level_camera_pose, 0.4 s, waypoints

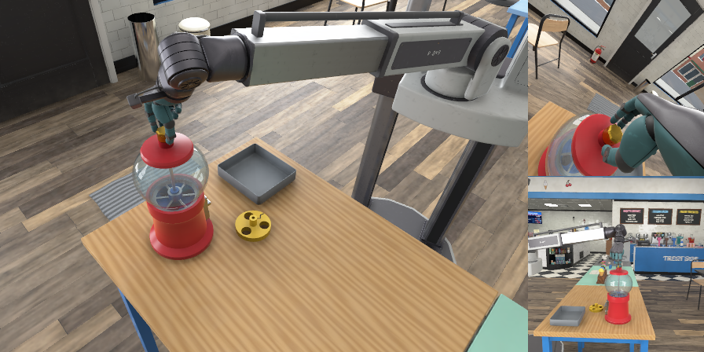R -194 487 647, 0 100 0, -57 1 82, 37, tips 15 22 122, 24 74 122, 6 72 123, -8 30 74, -17 31 65. Base. Camera 835, 2 68 73, 100 -3 0
R452622412500600500443501582037t500500500i500500500m500500500r500500500l500500500 B500500500

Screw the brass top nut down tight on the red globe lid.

R452622412500600500401500513035i500499501r499501503l499502505
